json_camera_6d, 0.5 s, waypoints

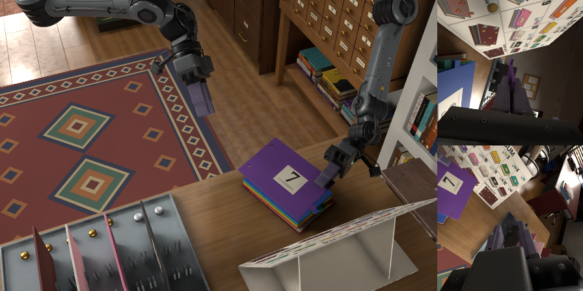R -30 -80 1028, 30 95 1, -25 9 -96, 30. L 268 100 1189, -67 63 -39, -6 -57 -82, 9. Base. Camera 1081, -2 -68 -73
{"right": {"position": [-0.030, -0.080, 1.028], "rotation": [0.918, -0.290, -0.271, -0.255, 0.093, -0.963], "gripper": 0.030}, "left": {"position": [0.268, 0.100, 1.189], "rotation": [0.738, 0.526, -0.423, -0.064, -0.569, -0.820], "gripper": 0.009}, "base": [0.000, 0.000, 0.000]}

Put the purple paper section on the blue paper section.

{"right": {"position": [-0.001, -0.054, 1.116], "rotation": [0.807, -0.139, -0.575, -0.509, 0.330, -0.795], "gripper": 0.030}, "left": {"position": [0.297, 0.116, 1.243], "rotation": [0.710, 0.514, -0.481, -0.007, -0.678, -0.735], "gripper": 0.000}, "base": [0.000, 0.000, 0.000]}
